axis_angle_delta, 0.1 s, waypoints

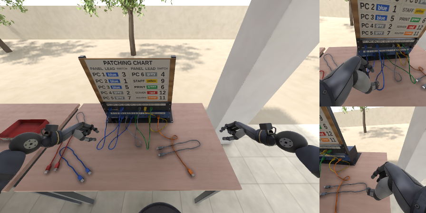R 451 -334 992, 9 64 -77, 99 -14 0, 18, tips 15 24 124, 15 70 125, 7 43 74, -10 40 66, -21 39 60. L 445 334 994, 9 -64 -77, -99 -14 0, 17, tips 15 -24 124, 15 -70 125, 7 -43 74, -10 -40 66, -21 -39 60. Base. Head 0 42. Camera 135 0 1471, 74 0 -67, 0 -100 0

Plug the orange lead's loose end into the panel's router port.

right position: -2.2 2.9 -1.6; rotation: 0.11 -0.03 0.99 0.8; thumb: 0.0 -0.1 0.0; index: 0.0 0.1 0.0; middle: 0.0 0.0 0.0; ring: 0.0 0.0 -0.1; little: 0.0 0.1 -0.1
left position: 0.0 0.0 0.1; rotation: -0.21 0.18 0.96 0.5; gripper: 1.8; thumb: 0.0 0.1 0.0; index: 0.0 0.0 0.0; middle: 0.0 0.0 0.0; ring: 0.0 0.0 0.0; little: 0.0 0.0 -0.1
base: 0.0 0.0 0.0
head: -0.3 0.0
